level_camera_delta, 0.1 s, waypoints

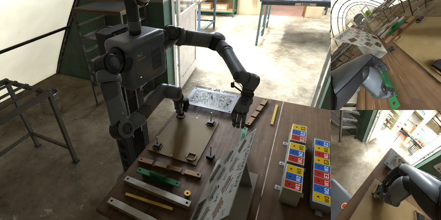R 37 839 1199, 0 100 0, 46 0 89, 26, tips 17 25 123, 25 67 125, 6 68 125, -14 61 121. L 333 793 1011, 0 100 0, 47 0 88, 54, tips 17 -12 124, 27 -81 125, 6 -82 125, -16 -82 121. Base. Camera 893, -4 57 82, 100 6 0

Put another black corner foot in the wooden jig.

R500505501500500500485t504528490i499482494m500488496r500500500 L499501500500500501501t500500500i500500500m500500500r500500500 B501500500
